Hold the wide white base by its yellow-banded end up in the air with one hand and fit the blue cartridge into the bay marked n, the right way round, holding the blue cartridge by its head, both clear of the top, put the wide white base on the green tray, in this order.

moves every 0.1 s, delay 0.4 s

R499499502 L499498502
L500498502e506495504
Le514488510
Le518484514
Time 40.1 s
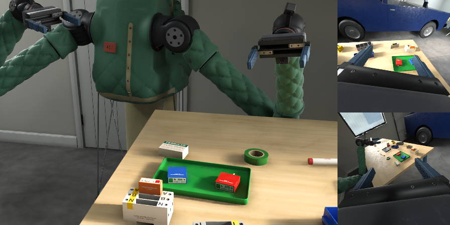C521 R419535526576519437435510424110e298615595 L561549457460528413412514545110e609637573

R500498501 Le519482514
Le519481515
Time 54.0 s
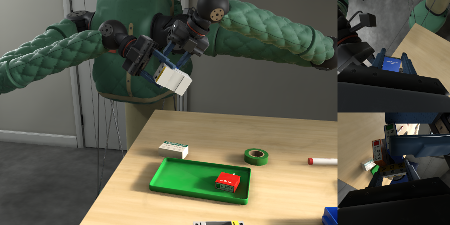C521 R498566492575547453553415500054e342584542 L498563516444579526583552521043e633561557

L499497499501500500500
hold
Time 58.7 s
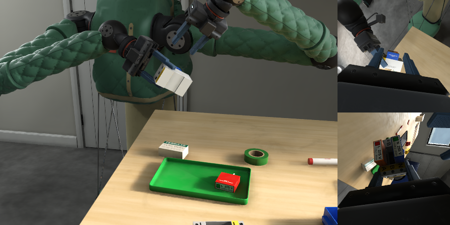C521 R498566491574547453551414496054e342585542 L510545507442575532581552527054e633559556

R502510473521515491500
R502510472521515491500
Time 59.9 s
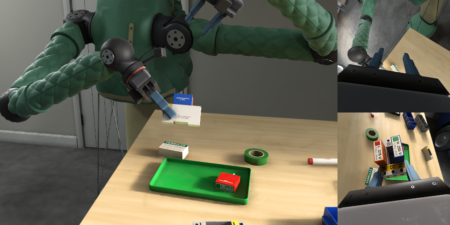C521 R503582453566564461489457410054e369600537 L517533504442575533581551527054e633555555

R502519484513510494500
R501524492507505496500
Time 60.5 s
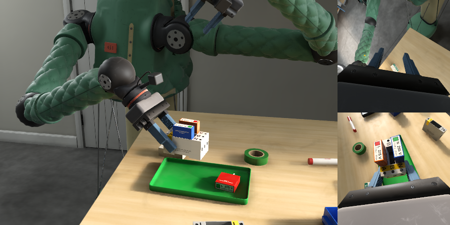C521 R505593438567567469459498409054e384604536 L517533504442575533581551527054e633554555

L500498502
hold
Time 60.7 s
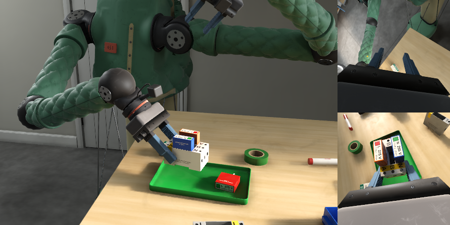C521 R505599437567567469458500409054e384607537 L517533504442575533581551527054e633554555

hold
hold
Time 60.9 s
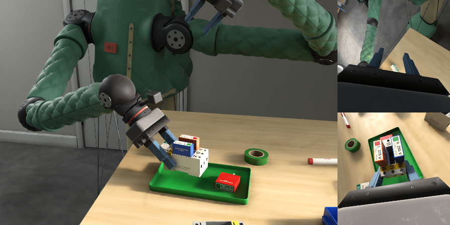C521 R505602437567567469458500409054e384609538 L517533504442575533581551527054e633554555

hold
L499499502
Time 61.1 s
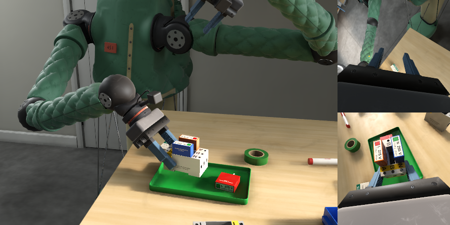C521 R505602437567567469458500409054e384609538 L517533504442575533581551527054e633555555

R499497501
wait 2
R500502502e509503500
R500506502500500500500e509506502
R499510501
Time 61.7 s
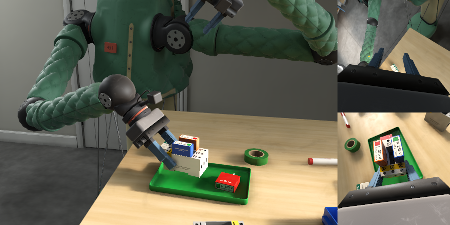C521 R505602437567567469458500409054e384609538 L517533504442575533581551527054e633555555

R499512501
R499512502
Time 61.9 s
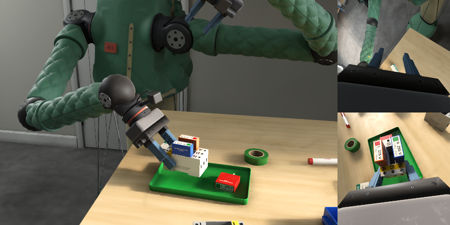C521 R505602437567567469458500409054e384609538 L517533504442575533581551527054e633555555

R499508502
R499503501 L499498502
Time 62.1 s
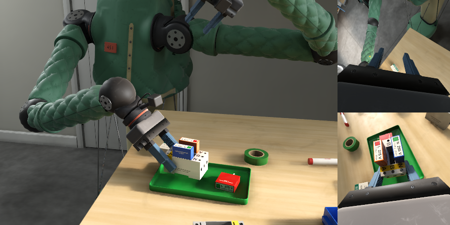C521 R505604437567567469458500409054e384611539 L517533504442575533581551527054e633555555

hold
hold
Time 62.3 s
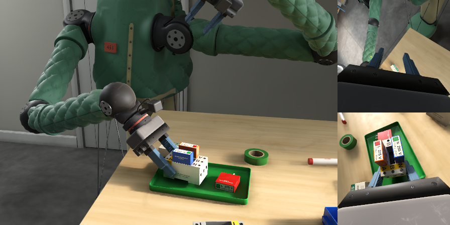C521 R505608437567567469458500409054e384612540 L517533504442575533581551527054e633555555

R500499501
R499498501
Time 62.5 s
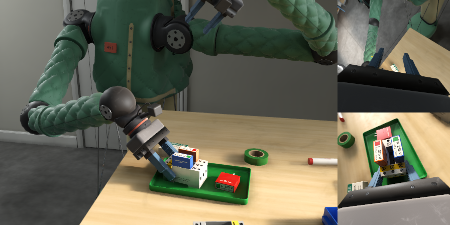C521 R505609437567567469458500409054e384613540 L517533504442575533581551527054e633555555

hold
hold
hold
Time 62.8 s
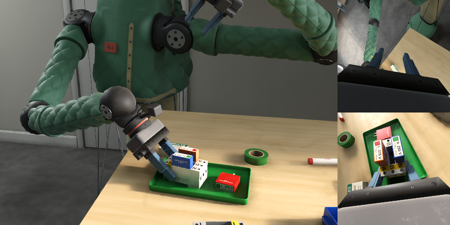C521 R505609437567567469458500409054e384613540 L517533504442575533581551527054e633555555

R500498502500500500514
hold
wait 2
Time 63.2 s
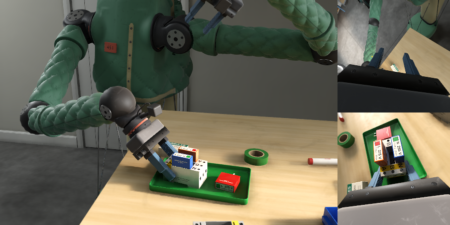C521 R505609437567567469458500409054e384613540 L517533504442575533581551527054e633555555

hold
R496494503
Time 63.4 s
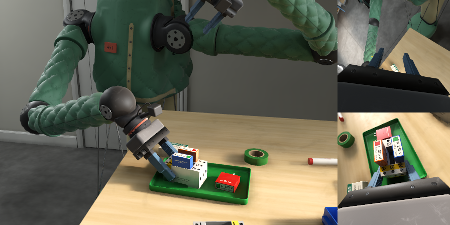C521 R505609437567568469458500409066e384613540 L517533504442575533581551527054e633555555

R491489505
R486481507
R483475509
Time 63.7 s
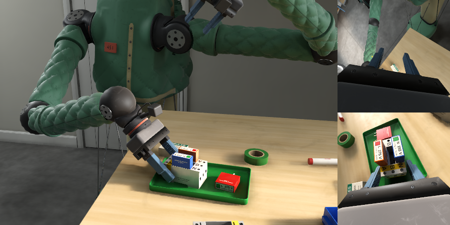C521 R505609437567568469458500409068e384613540 L517533504442575533581551527054e633555555

R480468510
R479462511
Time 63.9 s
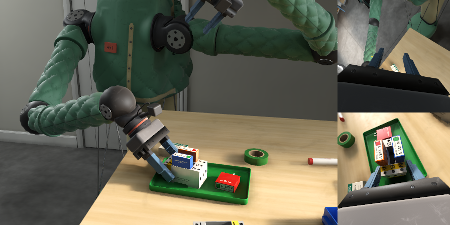C521 R504609438567568469458500409068e384613540 L517533504442575533581551527054e633555555

R478457511e489485495
R480454511e492484495
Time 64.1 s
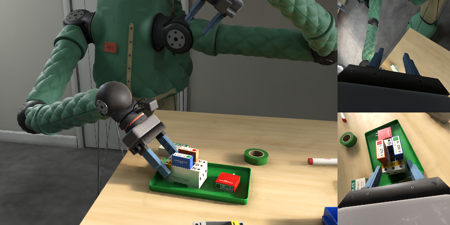C521 R501605439567567469458500409068e381612540 L517533504442575533581551527054e633555555

R483459509
R487468507
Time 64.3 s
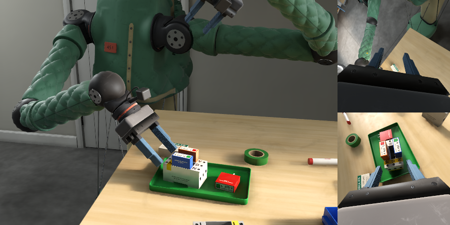C521 R497599441567567469458499409068e377610540 L517533504442575533581551527054e633555555

R491480505
hold
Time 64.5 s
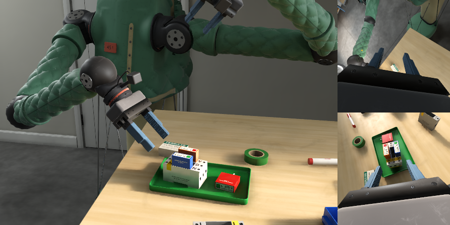C521 R492590443567567469458499409068e373607539 L517533504442575533581551527054e633555555

hold
hold
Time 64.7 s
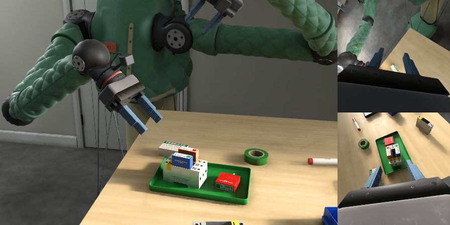C521 R488581445567567469458500409068e370603538 L517533504442575533581551527054e633555555

hold
hold
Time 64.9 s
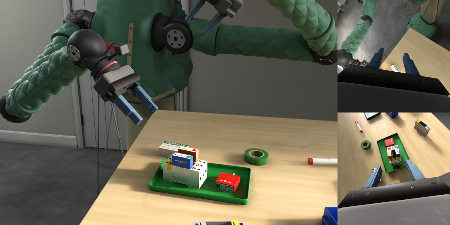C521 R486576446567567469458500409068e369601538 L517533504442575533581551527054e633555555

hold
hold
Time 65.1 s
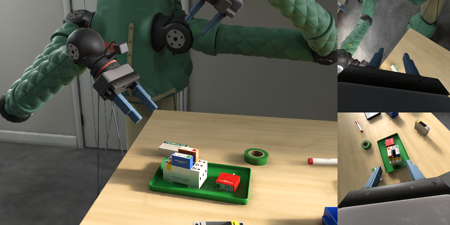C521 R486576446567568469458500409068e369601538 L517533504442575533581551527054e633555555

hold
hold
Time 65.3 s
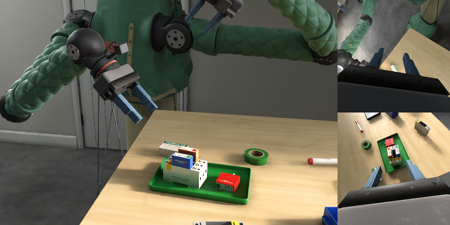C521 R486576446567568469458500409068e369601538 L517533504442575533581551527054e633555555

hold
hold
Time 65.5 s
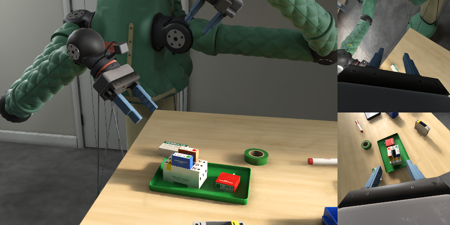C521 R486576446567567469458500409068e369601538 L517533504442575533581551527054e633555555

hold
hold
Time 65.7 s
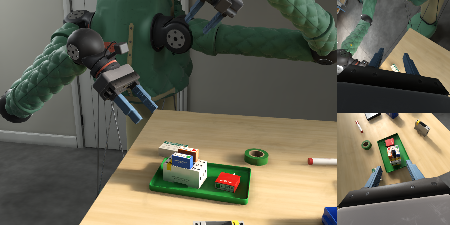C521 R486576446567567469458500409068e369601538 L517533504442575533581551527054e633555555

done
